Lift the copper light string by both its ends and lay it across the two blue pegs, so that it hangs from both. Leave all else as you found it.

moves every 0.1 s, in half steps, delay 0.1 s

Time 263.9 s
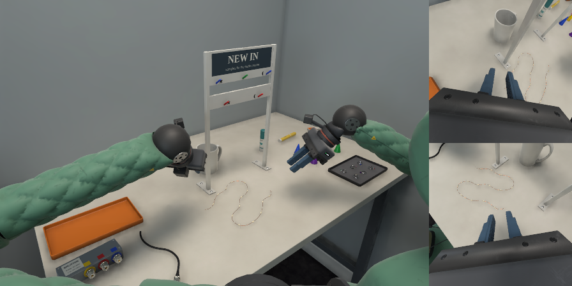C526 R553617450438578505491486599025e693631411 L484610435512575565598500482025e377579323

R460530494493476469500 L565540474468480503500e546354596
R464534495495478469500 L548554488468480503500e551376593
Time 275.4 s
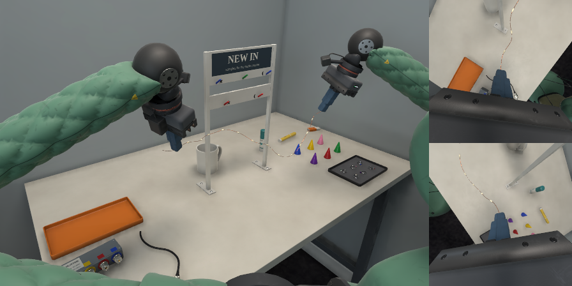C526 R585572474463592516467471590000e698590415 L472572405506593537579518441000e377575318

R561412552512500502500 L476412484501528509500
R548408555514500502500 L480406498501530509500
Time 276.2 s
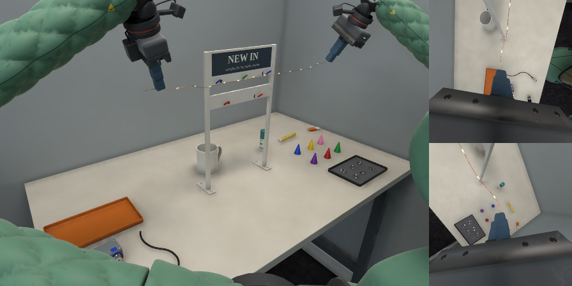C526 R590541501462587531469456584000e688571418 L465541415510593534547526416000e382554320

R480476546 L489474530501510503500
R484484533 L492484520
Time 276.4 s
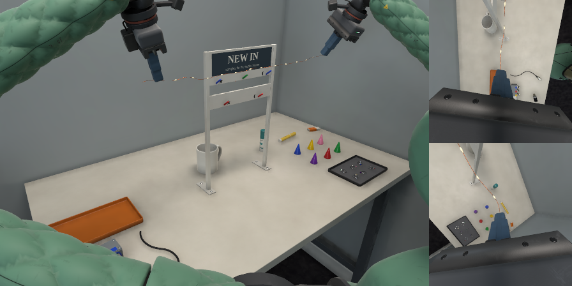C526 R587537508461586533469453583000e681566420 L463538420510593534541527413000e384549322

R491492516 L497490510
hold
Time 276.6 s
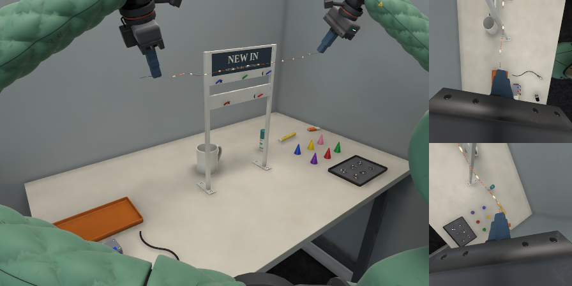C526 R586537510461586534469453583000e679566420 L463537421511593534541527413000e384549322

L503496497
hold
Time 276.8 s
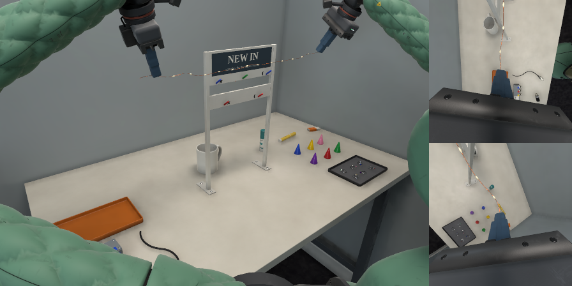C526 R586537510461586534469453583000e679565421 L463537422510593534541527413000e384548322

hold
hold
hold
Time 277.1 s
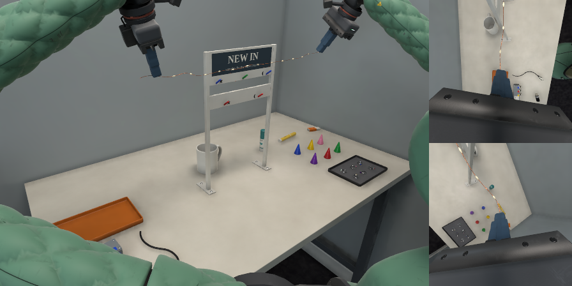C526 R586537510461586534469453582000e679565421 L463537421510593534541527413000e384548322

L503498497
hold
hold
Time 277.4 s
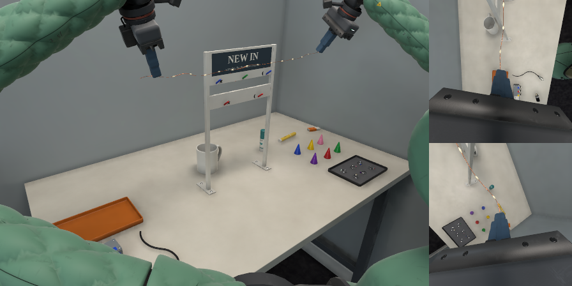C526 R586537510461586534469453582000e679565421 L463537421510593534541527413000e384548322

hold
R495498509 L494498506
R487498523 L485498521
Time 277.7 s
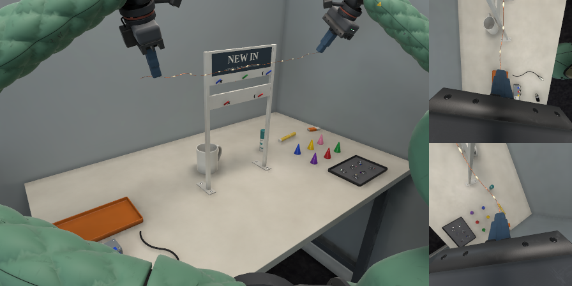C526 R586537510461586534469453582000e679566421 L463537422510593534541527413000e384548322

R476500537 L475500534
R471502541 L469502541
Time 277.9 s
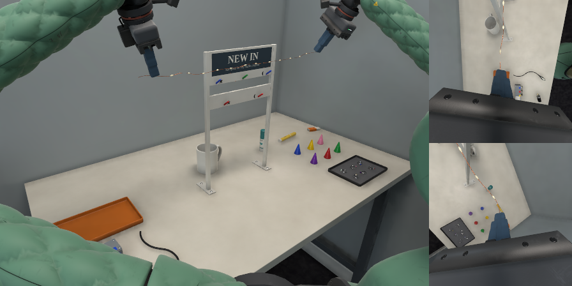C526 R583537515461586534469453583000e674564422 L460537426511593534541527413000e384548323

R471508541 L469508539e502504520
R475518534 L475518534
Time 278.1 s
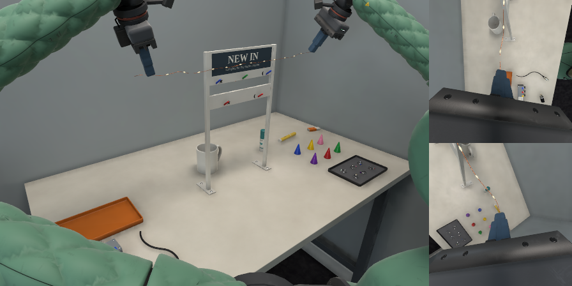C526 R580538518461586534469453583000e672564423 L457538429511593534541527413000e384548323

R485534521 L487534523
R494546506 L497544510
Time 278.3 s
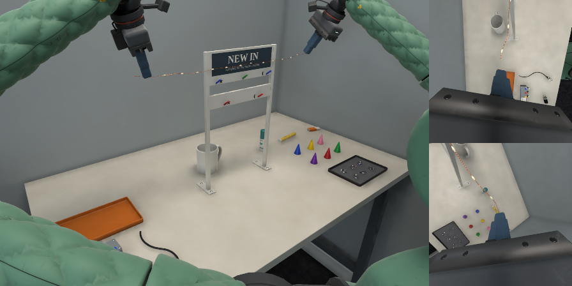C526 R577542522461586534469453583000e668565424 L454542433511593534541527413000e384550325

R500552500499502502500 L502552501502500501500
R501556496499502504500e501548511 L503554497503500497500
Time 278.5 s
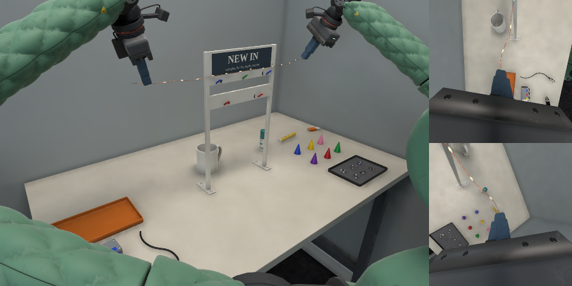C526 R577547523461586534469453583000e669568424 L454547434510593534541527413000e383554324

R499560496496500507500e504558508 L504560499506500494500
R495566494493500510500e501562509 L508564502507500490500
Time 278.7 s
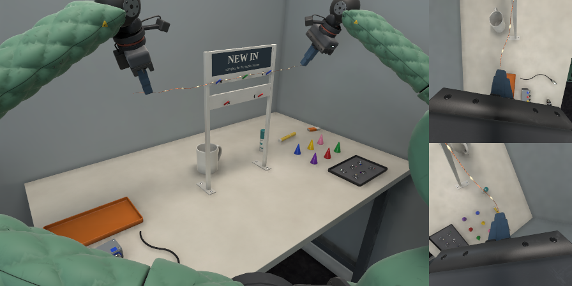C526 R577552522460585534470453583000e670571424 L454552434512593535542528414000e382557324

R493574487492500512500 L516574503508500488500
R488582477490500514500 L524582505510500486500
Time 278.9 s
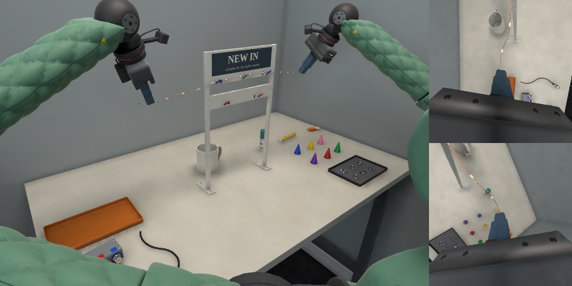C526 R576559522457585531472455585000e672577425 L455559434515591538543528414000e380563323

R480586469489500515500 L535584509511500485500
R473584465488498517500 L544582514511500485500
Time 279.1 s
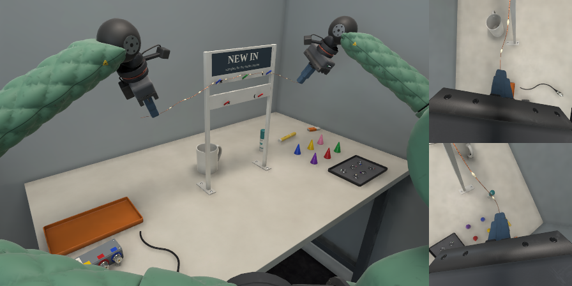C526 R574570519452583527475457587000e676588425 L458570435521588542545530416000e378574321

R467582458488498517500 L551582518512500483500
R460576454488500517500 L558576522512500483500
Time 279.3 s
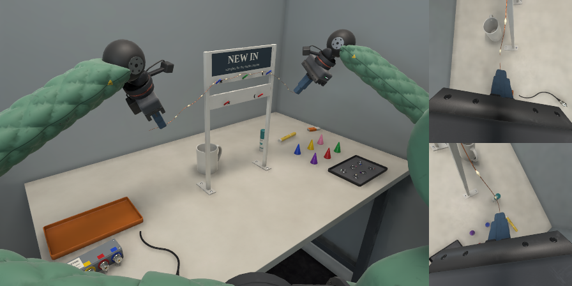C526 R571579515446581524477459588000e678596424 L463579438526585546547530417000e377579320

R455562455489500515500 L556562523511500485500
R462548459492500512500 L550548522510500488500
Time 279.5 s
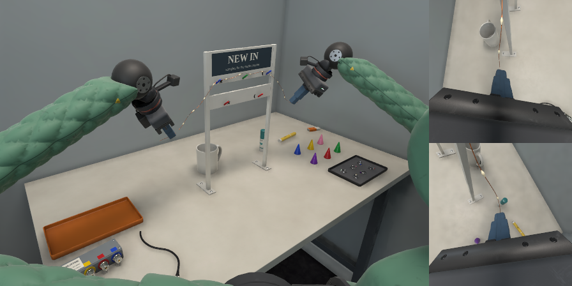C526 R566586511442579521479461590000e678603423 L469586440530582549548531418000e377580320

R470534468493500508500 L541532517509500490500
R479522475496500507500 L531522514506500494500
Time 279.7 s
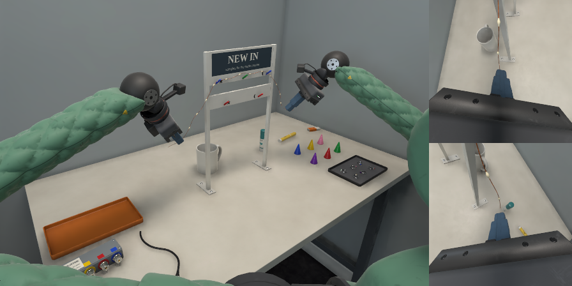C526 R563589508440578520480462590000e678606423 L473590442533580551549531419000e377580321

R488510486 L517508507
L508500500
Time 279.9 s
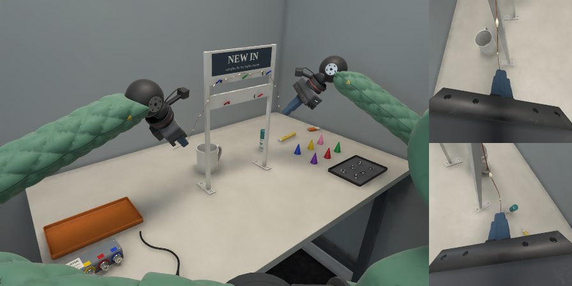C526 R561592506438577518481463591000e678609422 L475592444534578552550532419000e377580321

hold
hold
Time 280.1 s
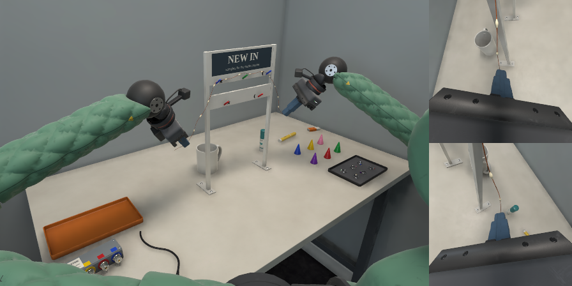C526 R561592506438577518481463591000e678609422 L476592444534578552550532419000e377579322

R503496497499500502540 L501496498500500500540
R503496497499500502540 L501496498500500500540
R503496499500500500540 L501496498500500500540
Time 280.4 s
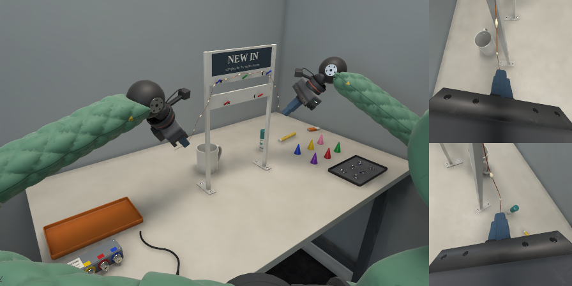C526 R561592506438576518481463591000e679610422 L475592444534578552550532419000e377579322

R501496498500500500540 L503496497500500500540
R501496498500500500537 L503496497500500500535
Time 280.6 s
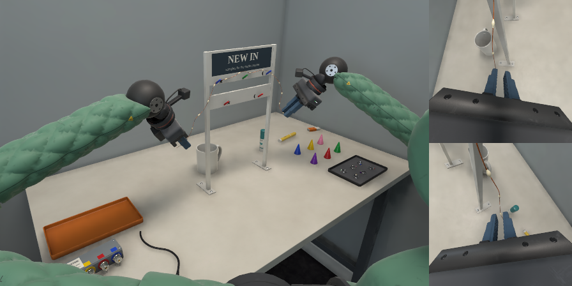C526 R561592506438576518481463591034e678609422 L475592444534578552550532419036e377579322

hold
hold
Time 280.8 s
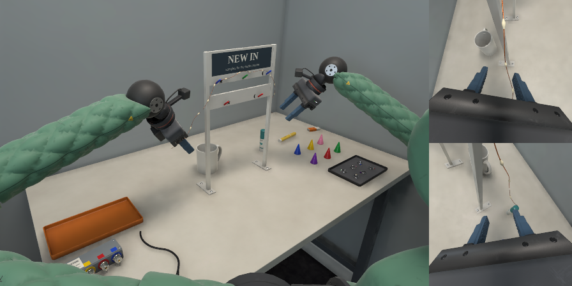C526 R561592506438576518481463591060e678609422 L475592444534578552550532419061e377579322

hold
hold
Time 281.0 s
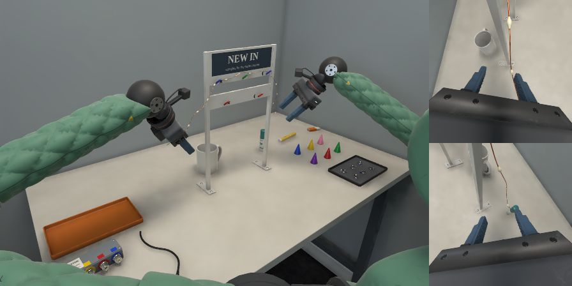C526 R561592506438576518481463591060e678609422 L476592444534578552550532419061e377579322

hold
R515482492 L493482487
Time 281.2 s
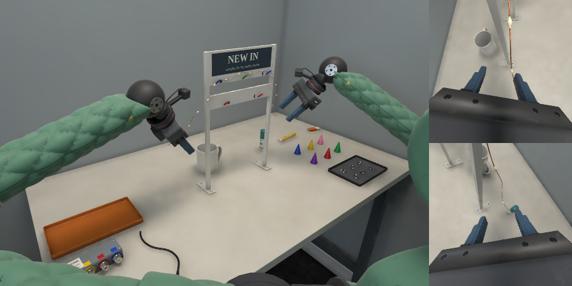C526 R561592506438576518481463591060e678609422 L476592444534578552550532419061e377579322

R531464489 L487464475
R549438484 L477440459
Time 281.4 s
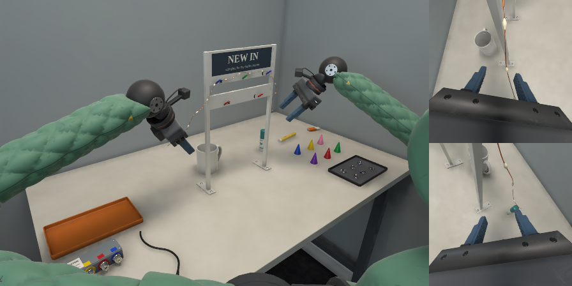C526 R561591505438576518481463591060e679609422 L475591443534578552550532419061e377580321

R559424478 L474426450
R566420470 L479420439
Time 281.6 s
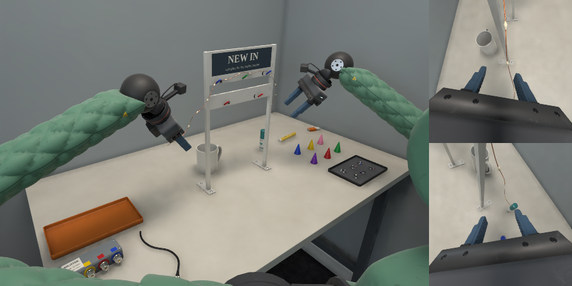C526 R566586504438576518481463591060e682607421 L473586439534578552550532419061e377583319

R566430462e533480487 L492426433
R556444454e529490488 L509442438
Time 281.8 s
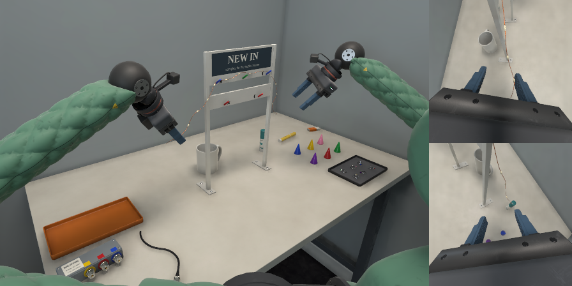C526 R572578501438576518481463591060e686603420 L470578434535578552550532420061e376586318

R546460453 L521456446
R532476464 L523472459
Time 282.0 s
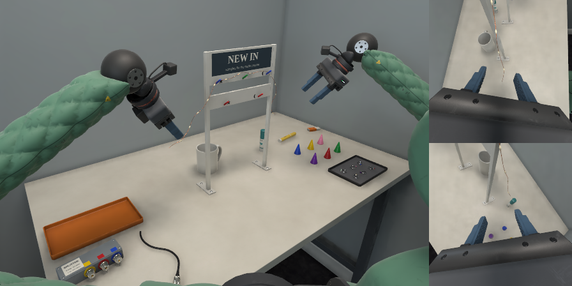C526 R579571496438576518482463591060e692601417 L471571426534578552550532420061e376588317

R525484474 L518482470
R511490485 L509490484
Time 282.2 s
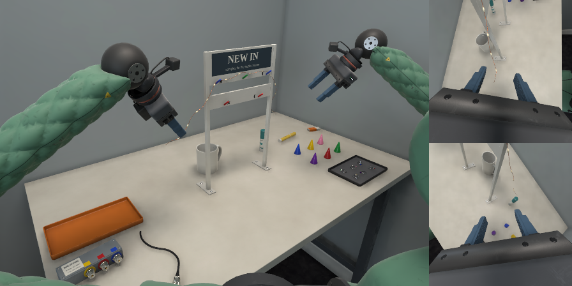C526 R582569493438576518482463591060e693601417 L473569423534578552550532420061e376587317

hold
hold
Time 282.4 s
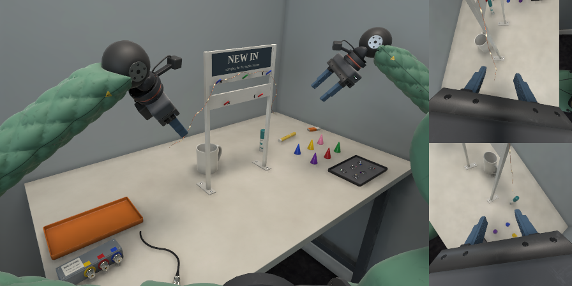C526 R583568492438576518481463591060e695601416 L474568421534578552550532420061e376587316

hold
hold
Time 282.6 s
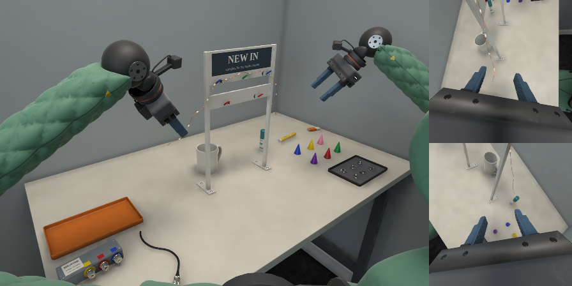C526 R583568492438576518481463591060e695601416 L473568421534578552550532419061e376587316

hold
L503496497
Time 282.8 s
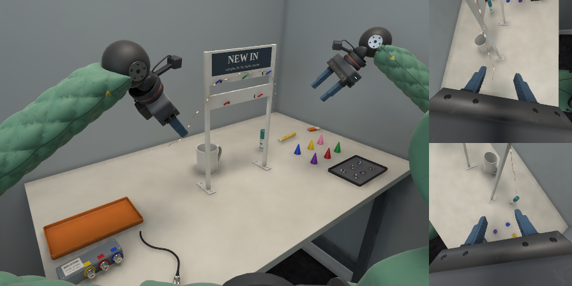C526 R583568492438576518481463591060e695601416 L474568421534578552550532419061e376587317

L503496497
hold
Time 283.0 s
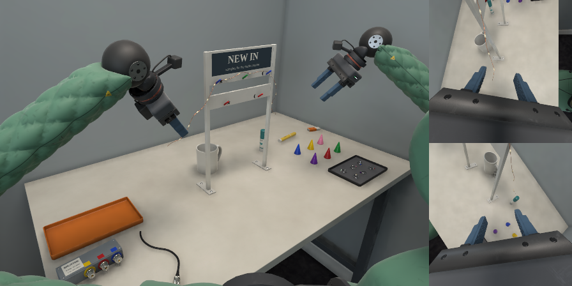C526 R583568492438576518481463591060e695601416 L474568421534578552550532419061e376587317

hold
hold
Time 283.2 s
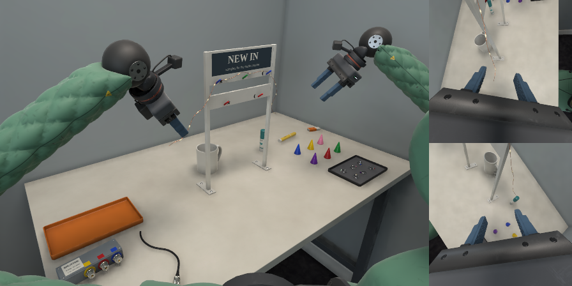C526 R583568492438576518481463591060e695601416 L474568421534578552550532419061e376587317

hold
hold
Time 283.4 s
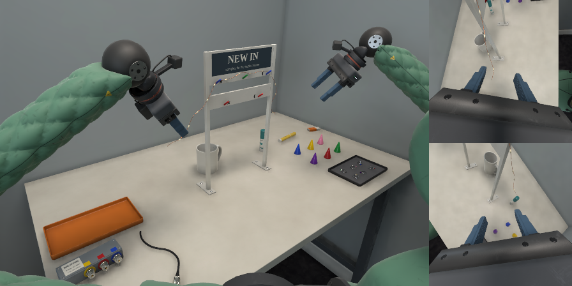C526 R583568492438576518481463591060e695601416 L474568421534578552550532419061e376587317

hold
hold
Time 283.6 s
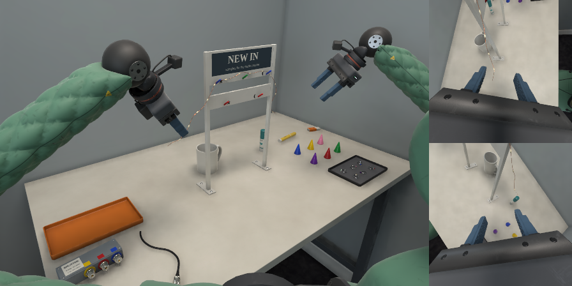C526 R583568492438576518481463591060e695601416 L474568421534578552550532419061e376587317

hold
hold
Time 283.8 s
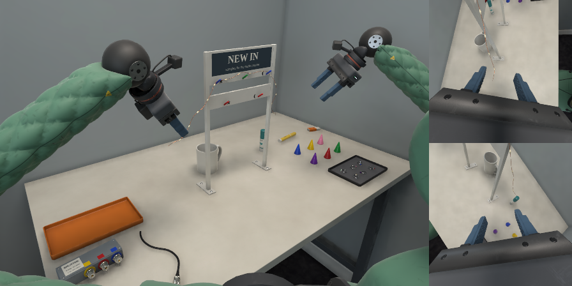C526 R583568492438576518481463591060e695601416 L474568421534578552550532419061e376587317

hold
hold
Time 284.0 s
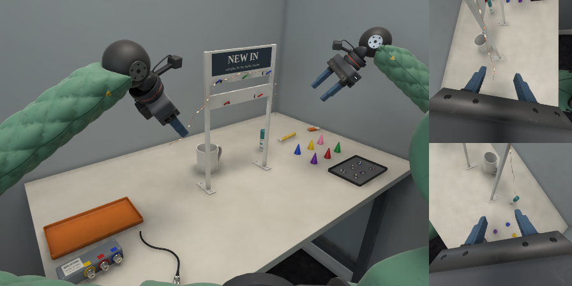C526 R583568492438576518481463591060e695601416 L474568421534578552550532419061e376587317

hold
hold
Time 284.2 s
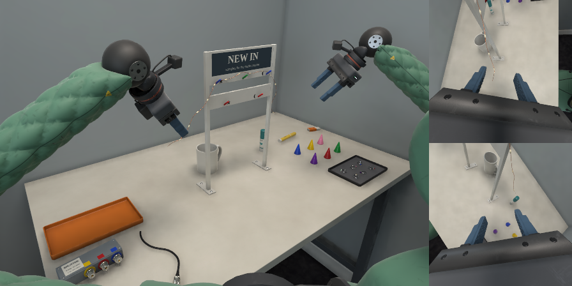C526 R583568492438576518481463591060e695601416 L474568421534578552550532419061e376587317

hold
hold
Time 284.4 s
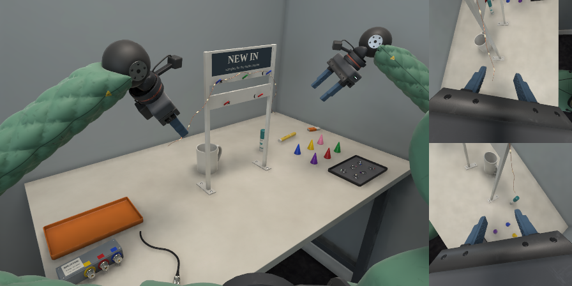C526 R583568492438576518481463591060e695601416 L474568421534578552550532419061e376587317

hold
hold
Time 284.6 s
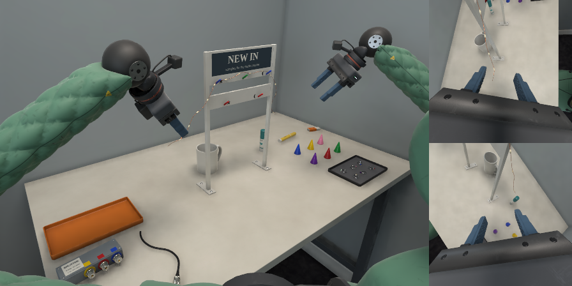C526 R583568492438576518481463591060e695601416 L474568421534578552550532419061e376587317

hold
hold
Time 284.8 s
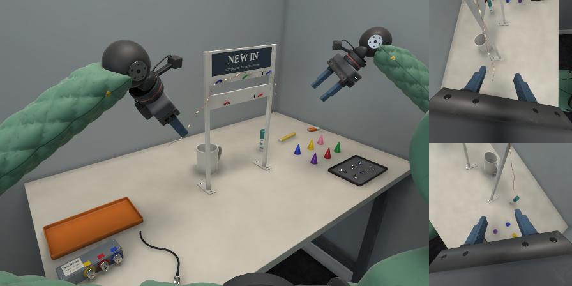C526 R583568492438576518481463591060e695601416 L474568421534578552550532419061e376587317

done
